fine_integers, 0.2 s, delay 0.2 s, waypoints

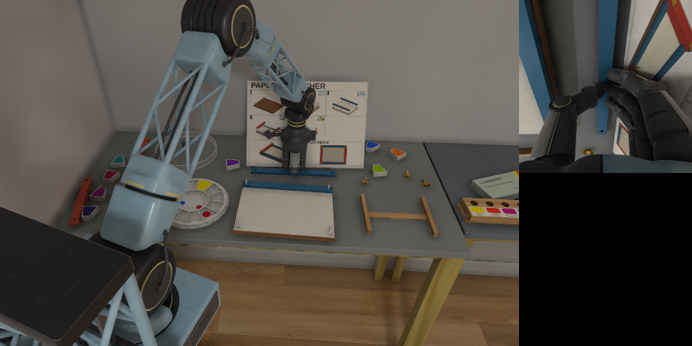R 798 -70 32, 6 2 -100, 94 33 7, 1, tips 0 -13 176, 30 12 179, 0 12 179, -30 11 179. Base. Camera -247 -398 864, 72 32 -62, 40 -92 0
79798,-7022,3183,17887,25319,804,97,0,-1258,17569,3034,1172,17864,0,1169,17861,-3034,1145,17910,0,0,0

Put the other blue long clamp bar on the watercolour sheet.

79709,-6988,3373,17880,25398,706,0,0,561,16700,3034,-105,17377,0,-108,17374,-3034,-168,17325,86,0,11
